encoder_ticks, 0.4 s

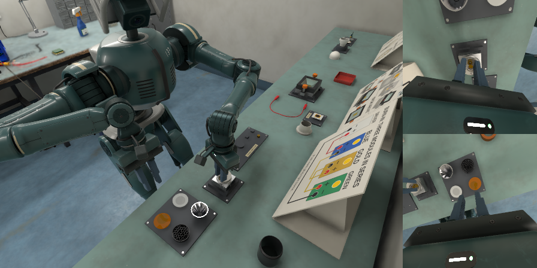R joints 123 75 -112 141 -96 84 73, 353 -271 158, 33 -4 -94, -13 -99 -1, 24. L joints 85 -2 -87 74 -96 92 -36, 451 -85 77, 0 0 -100, -93 37 0, 18. Torso joints 326. Base. Camera 714 -489 671, -48 58 -66, 79 62 -3
3449,2905,776,3651,960,3003,2873,24,3017,2028,1062,2893,960,3098,1641,18,326,0,0,2048

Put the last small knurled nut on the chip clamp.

3449,2905,776,3651,961,3003,2873,24,3014,2031,1076,2895,956,3111,2139,18,326,0,0,2048
